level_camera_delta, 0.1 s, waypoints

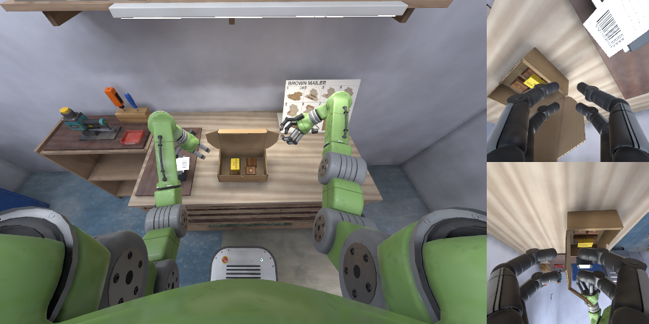R 187 583 530, -68 73 4, -3 3 -100, 28, tips 19 -22 130, 18 22 130, -18 22 130, -18 -22 130. L -196 609 458, 27 92 27, -77 5 64, 26, tips 19 21 147, 18 -21 146, -18 -21 146, -18 21 146. Base. Head 0 57. Camera 772, 0 84 54, 100 0 0

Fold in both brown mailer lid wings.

R498500499501500499501t499498501i500500500m500500500r500499500 L490490506507515497499t500501500i500500500m500499500r500501500 B500500500 E500500
